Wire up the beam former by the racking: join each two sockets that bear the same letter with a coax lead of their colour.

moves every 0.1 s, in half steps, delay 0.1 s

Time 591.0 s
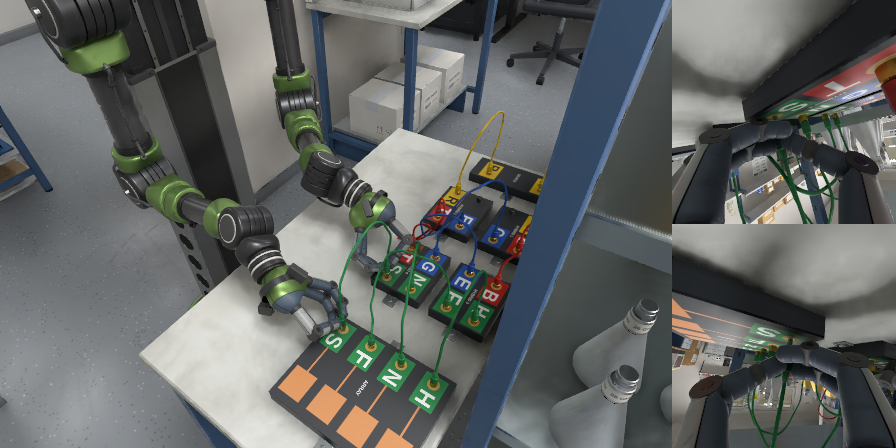C543 R490661362576560474516522596000t500494629i512502628m488513631e386644449 L513662391524554419595469507000t500506628i512499628m488487631e463644519

R499504502t500508496i500495497m500483487 Lt500494498i500505497m500517487
Rt500510494i500494495m500482485 Lt500492497i500506496m500518486
Rt500512493i500493495m500480484 Lt500490495i500508495m500519485
Rt500513492i500492494m500479483 Lt500488493i500508494m500521483
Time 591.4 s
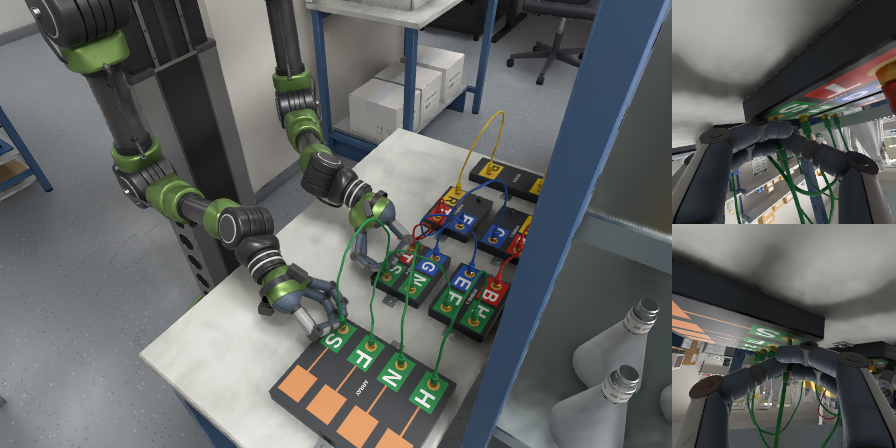C543 R490662362576560474516522596000t500494628i512501627m488513631e386644449 L513662391524554419595469507000t500506628i512499628m488487631e463644519

Rt500514491i500491494m500478482 Lt500487492i500509493m500522482
R499504502t500515491i500491494m500477482 L499504502t500486491i500510492m500523480
R499508502 L499506502m500524480
R499512502501500504500 L501510502508498502500i500510493
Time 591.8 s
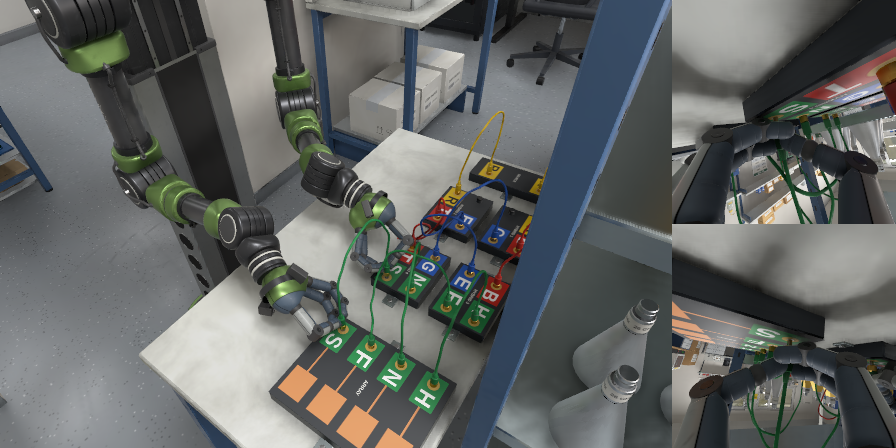C543 R490662362576560474516522596000t500495628i512499627m488513631e386644449 L513662391524554419595469507000t500505628i512501627m488487631e463644519

R499516502501500509500 L501514504519498506500
R500518500504500514500 L501516504529500509500
R500520500505500516500 L501516504536500511500
R500522500505500516500 L501518504533500510500
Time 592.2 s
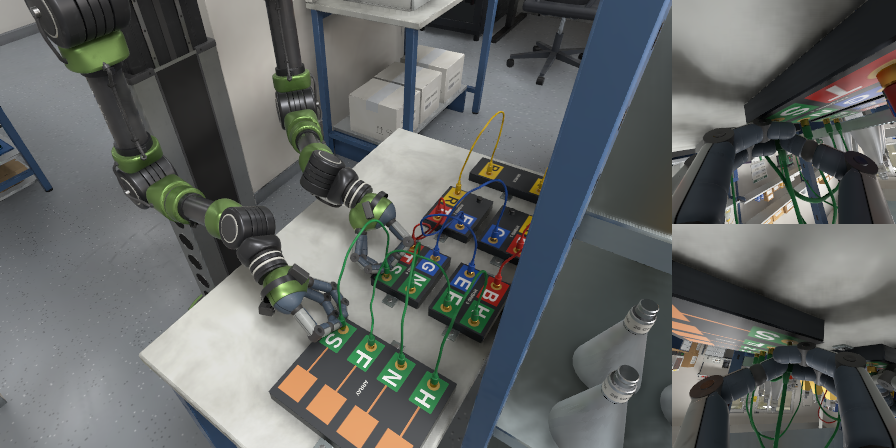C543 R490662362574562474515522596000t500495628i512499627m488513631e387644449 L513663392523560423595471506000t500505628i512502627m488487631e463644517

R499522502505500512500 L501516504523500507500
R498524501t500514493m500477481 L500518506
R497530503t500518485m500480489 L500524506
R497536503 L500528506
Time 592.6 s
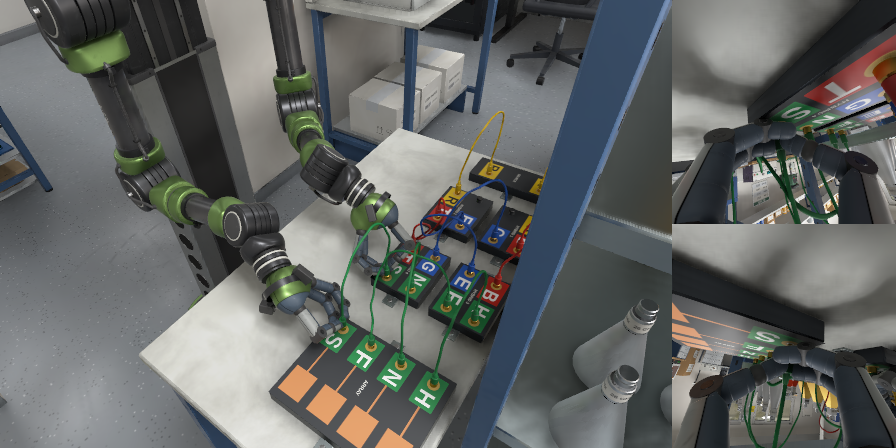C543 R491663362571566475514521597000t500495628i512499627m488513631e388645447 L513664391520570432597474502000t500505628i512502627m488487631e464643512

R498540501 L500534506504500499500t500482485m500520488
R498538501 L500540506
R499544502 L500546506
R499548502 L500548506
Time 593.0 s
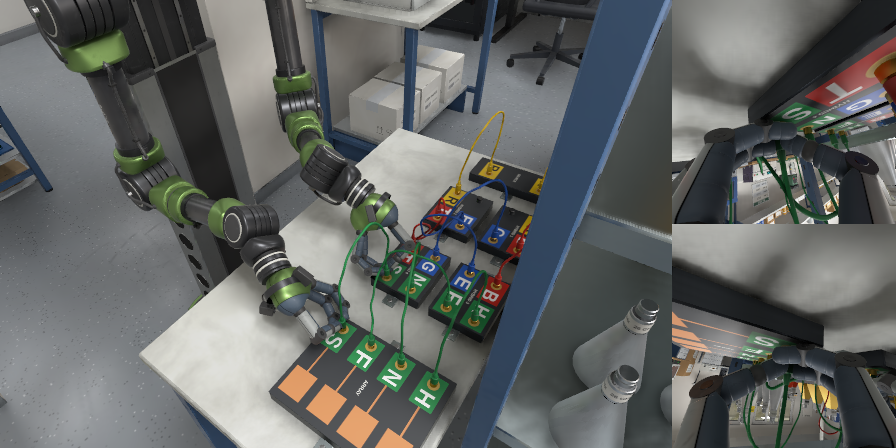C543 R491664362571566475514521597000t500495627i512498626m488513631e388644447 L513664391520570431597475502000t500505627i512503627m488487631e465642511

hold
R498534501 L502536507
R498510501 L502512507
R498498501 L502500507
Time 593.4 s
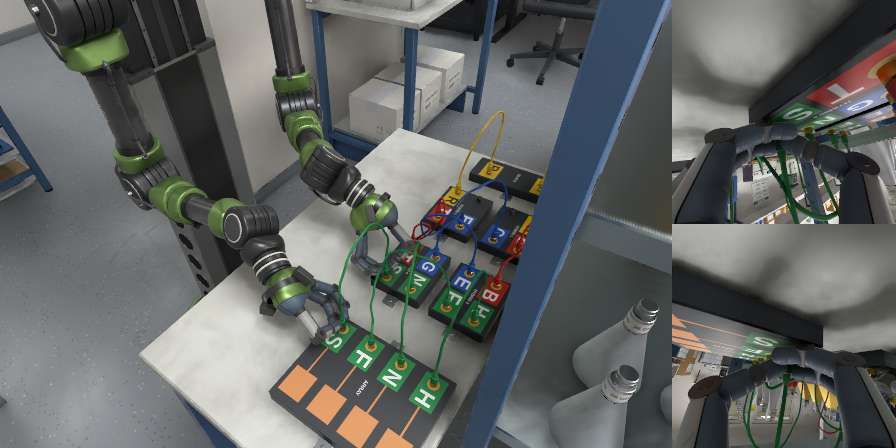C543 R491664362571566475514521597000t500495627i512498626m488513631e389644447 L512664391520570431597475502000t500506627i512504626m488487631e465642511

L502498507
hold
R499498504
hold
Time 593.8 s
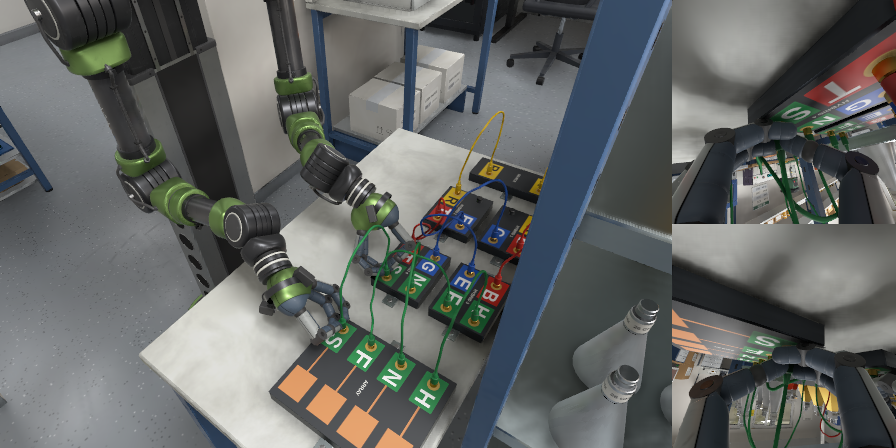C543 R491664362570568476514520597000t500495627i512498626m488513631e389645447 L513664391520572433597475502000t500505627i512503627m488487632e465643511

hold
Lm500521487
Rt500514490i500495497m500482490
Rt500511493i500498499m500485492
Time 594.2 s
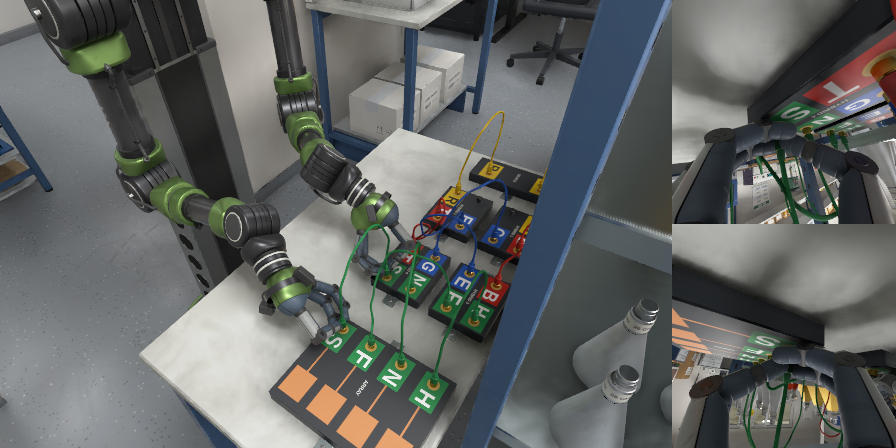C543 R490664362570568476514520597000t500495627i512498626m488513632e388645447 L513664392520571433597474502000t500505627i512503627m488487632e464643512

Rt500508496i500501500m500488494
hold
Rt500508495
hold
L499498502500500500500
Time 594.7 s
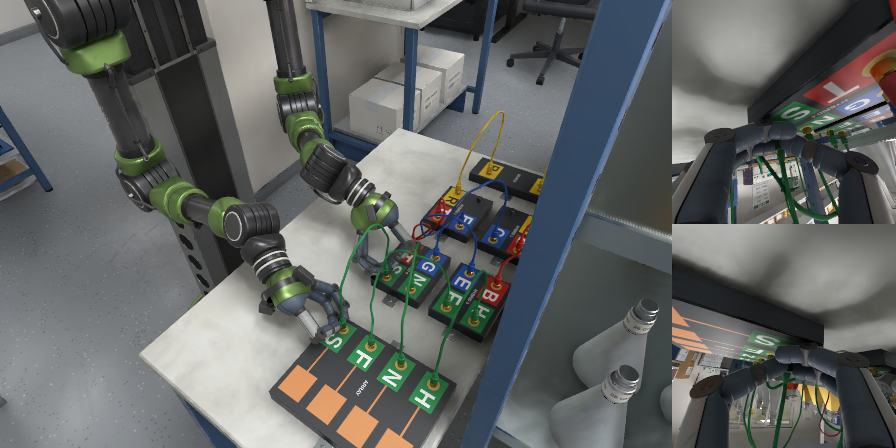C543 R490664362570568476514520597000t500495628i512501627m488513632e388645447 L513664392520571433597474502000t500505627i512503627m488487632e464643512

hold
hold
hold
Rt500507495m500490494 Lt500484487i500507494m500519488
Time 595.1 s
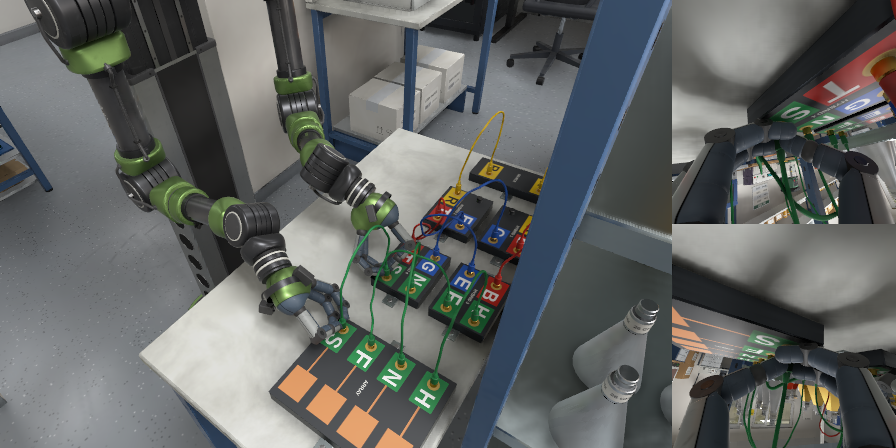C543 R490664362570568476514520597000t500495628i512501627m488513632e388645447 L513664391520571433597474502000t500505627i512503627m488487632e464643512

R499500504t500503498i500499500m500495498 L498498506t500492495i500504498m500509496
R499498504t500499500i500501500m500500501 L500498508t500501500i500501500m500500501
Rt500498500i500502500m500502500 Lt500503500i500498500m500498500
Rt500496500i500504500m500503500 L500500506502500501500t500504499i500497499m500497499
Rt500495500i500505500m500504499 Lt500505499i500495499m500496499
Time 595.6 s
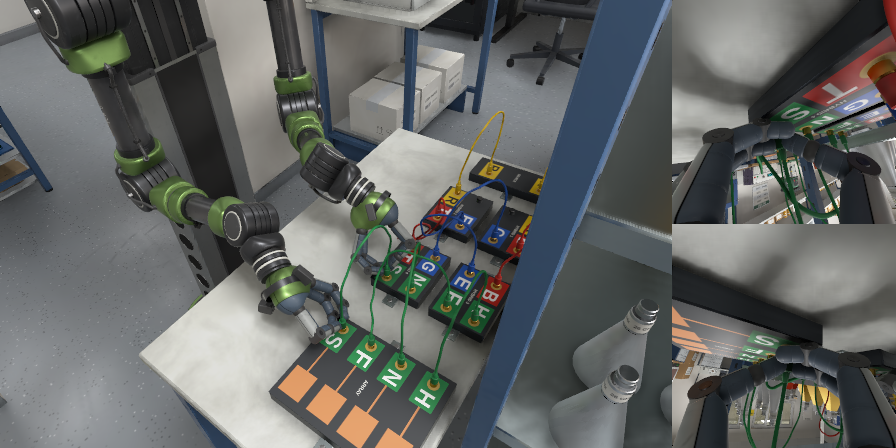C543 R490664362569568476514520597000t500493628i512501627m488515633e388645447 L513664392520571433597474502000t500507628i512501628m488485633e464643512

Rt500489501i500514502m500508499 L499500502t500511501i500484502m500492499
Rt500480501i500521503m500515499 Lt500519502i500479503m500485499
Rt500479501i500521503m500517502 Lt500521502i500473503m500483502
R498500501t500485501i500523502m500510499 Li500474502m500489500
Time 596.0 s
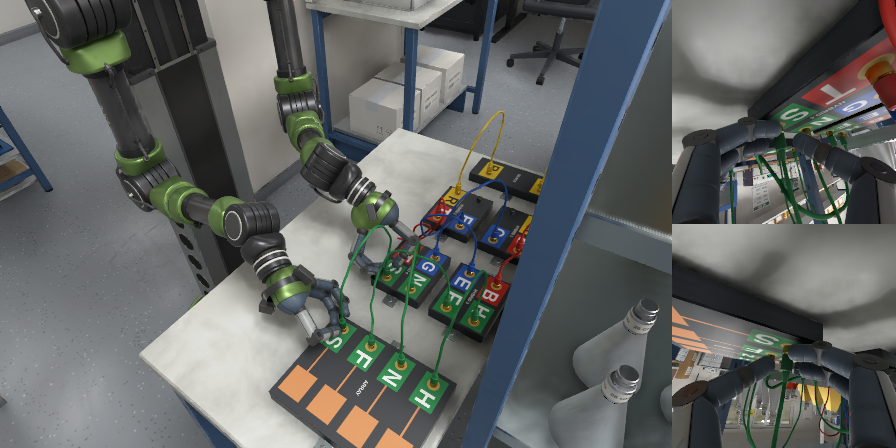C543 R490663362570568476514520597025t500479629i512516629m488525632e388645447 L513664392520572433597475502023t500521628i512486628m488475632e464643512

Ri500519502m500503499 Li500477502m500497499
Ri500517501 Li500480502
Ri500514501 Li500485502
Ri500512502 Li500494501
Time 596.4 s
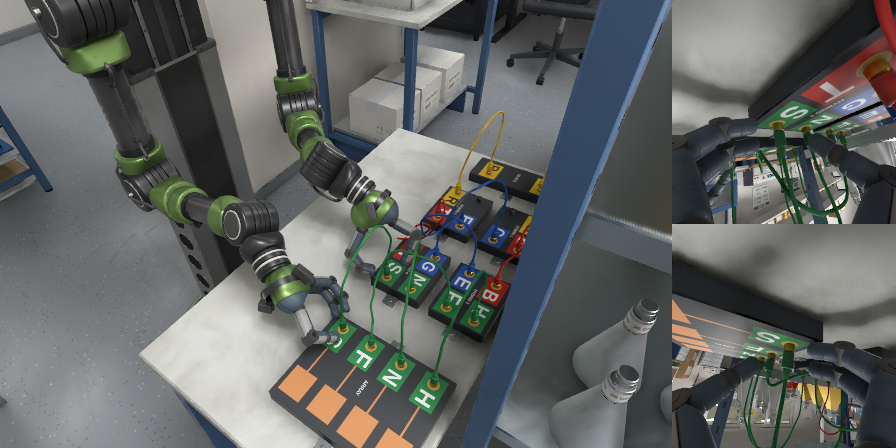C543 R490663362570568476514520597046t500468629i512531629m488531631e388645447 L513664393520572434597475501049t500532629i512463630m488469631e464643512

R497504503 L499496502i500506501
R494502505 L498494506i500509501
R492500506i500508504 L497492510i500508500
R482492511i500506504 L490486518
